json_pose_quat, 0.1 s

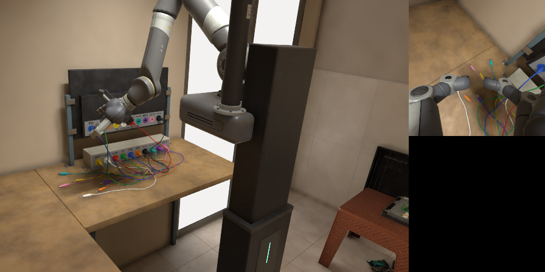R 500 301 256, 52 51 -68, 77 -62 12, 21, tips 0 -23 158, 30 124 157, 0 21 160, -30 125 157. Base. Camera -623 775 675, 69 -65 -33, -66 -74 8
{"arm": {"position": [0.500, 0.301, 0.256], "rotation": [0.119, -0.818, -0.417, -0.379], "gripper": 0.021, "thumb": [0.000, -0.023, 0.158], "index": [0.030, 0.124, 0.157], "middle": [0.000, 0.021, 0.160], "ring": [-0.030, 0.125, 0.157]}, "base": [0.000, 0.000, 0.000]}

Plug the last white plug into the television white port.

{"arm": {"position": [0.480, 0.298, 0.210], "rotation": [0.144, -0.785, -0.478, -0.367], "middle": [0.000, 0.021, 0.161]}}
